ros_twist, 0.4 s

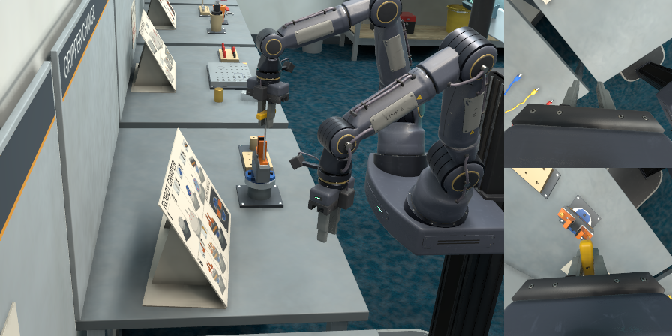R 484 -105 264, 0 1 -100, -73 68 1, 17. L 409 382 205, 0 -1 -100, -68 -74 1, 32. Base. Camera 734 1535 921, -12 -89 -43, -99 11 5

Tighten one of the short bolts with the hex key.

right_twist: {linear: {x: -0.002, y: 0.001, z: 0.019}, angular: {x: 0.00, y: -0.01, z: 0.64}}
right_gripper: {position: 0.000}
left_twist: {linear: {x: 0.001, y: 0.001, z: -0.001}, angular: {x: 0.00, y: 0.00, z: 0.00}}
left_gripper: {position: 0.032}
cmd_vel: {linear: {x: 0.000, y: 0.000}, angular: {z: 0.000}}
